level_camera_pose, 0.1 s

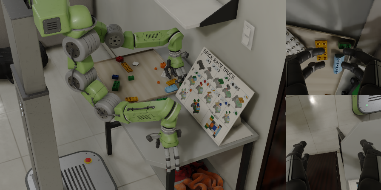R 101 1339 1327, 0 100 0, -28 0 96, 126, tips 18 -74 147, 18 74 147, -18 74 147, -18 -74 147. L 176 1399 1958, 7 99 -10, 57 -12 -81, 38, tips 19 28 131, 18 -27 130, -18 -27 131, -18 27 131. Base. Camera 1439, 0 61 79, 100 0 0
R525835582500600500472500596126t500500500i500500500m500500500r500500500 L544850739507599490557488419038t500500500i500500500m500500500r500500500 B500500500

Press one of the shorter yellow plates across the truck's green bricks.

R525834582500600500472500596126 L544851740516596477555472421038t500499499m500501500
